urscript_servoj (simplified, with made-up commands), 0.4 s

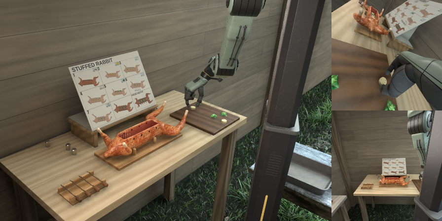R joints 74 33 47 35 -94 -113, 326 -467 46, 1 1 -100, 81 59 2, 21, tips 19 28 149, 20 84 150, 8 53 89, -14 48 79. Torso joints 831. Base. Camera -15 1236 839, 25 -86 -44, -95 -30 4
servoj([1.2991, 0.5680, 0.8157, 0.6142, -1.6366, -1.9643])
rq_move(208)
set_thumb([0.019, 0.028, 0.149])
set_index([0.020, 0.084, 0.150])
set_middle([0.008, 0.053, 0.089])
set_ring([-0.014, 0.048, 0.079])
set_torso([0.831])
set_base([0.000, 0.000, 0.0000])

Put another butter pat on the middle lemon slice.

servoj([1.2980, 0.5815, 0.7543, 0.6071, -1.5917, -1.9928])
rq_move(209)
set_thumb([0.019, 0.028, 0.148])
set_index([0.019, 0.084, 0.150])
set_base([0.000, 0.000, 0.0002])
